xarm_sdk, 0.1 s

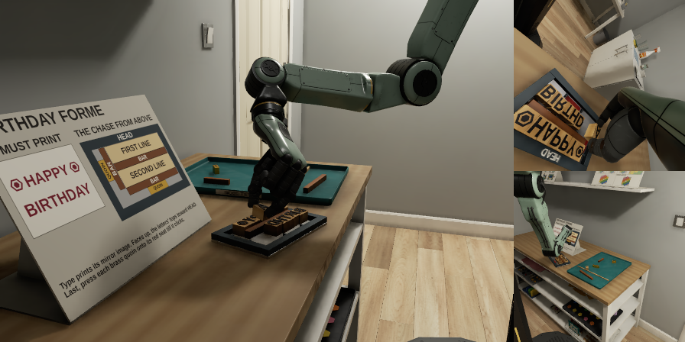R 369 477 71, 25 43 -87, -95 26 -14, 14, tips 20 33 148, 21 77 149, 9 54 76, -13 51 67. Base. Camera -53 1205 349, 50 -83 -24, -86 -51 0
arm.set_servo_cartesian([369.2, 476.7, 71.3, -170.7, 28.2, -101.0])
arm.set_gripper_position(104)
arm.move_thumb(19.9, 32.5, 148.2)
arm.move_index(20.7, 77.0, 149.4)
arm.move_middle(8.5, 54.3, 75.6)
arm.move_ring(-13.3, 51.4, 67.3)
base.move(0.0, 0.0, 0.0)

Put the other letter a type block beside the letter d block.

arm.set_servo_cartesian([357.4, 476.5, 68.6, -170.9, 28.0, -93.0])
arm.set_gripper_position(0)
arm.move_thumb(20.7, 40.3, 146.4)
arm.move_index(21.8, 69.2, 147.3)
arm.move_middle(8.6, 53.6, 76.3)
arm.move_ring(-13.3, 50.6, 67.8)
base.move(0.0, -0.1, 0.0)
